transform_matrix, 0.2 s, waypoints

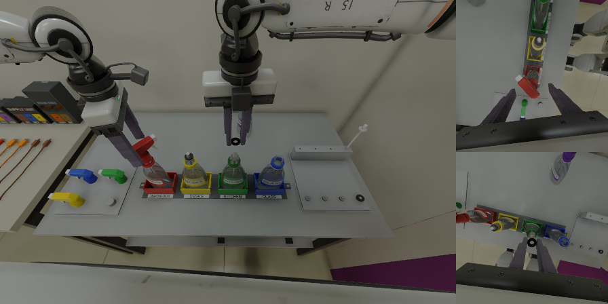R 432 2 1010, 0 0 -100, 14 -99 0, 24. L 416 264 976, 0 0 -100, -95 -33 0, 88. Base. Head 3 52. Camera 145 5 1323, 61 4 -79, 6 -100 0
right matrix: 0.990 0.143 0.000 0.432 0.143 -0.990 0.002 0.002 0.000 -0.002 -1.000 1.010; gripper: 0.024
left matrix: 0.327 -0.945 0.001 0.416 -0.945 -0.327 0.003 0.264 -0.003 -0.002 -1.000 0.976; gripper: 0.088
base: 0.000 0.000 0.000
head: 0.059 0.907

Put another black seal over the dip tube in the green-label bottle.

right matrix: 0.990 0.143 0.001 0.432 0.143 -0.990 0.003 0.001 0.001 -0.002 -1.000 1.010; gripper: 0.020
left matrix: 0.379 -0.925 0.001 0.416 -0.925 -0.379 0.003 0.264 -0.002 -0.002 -1.000 0.972; gripper: 0.051
head: 0.057 0.907
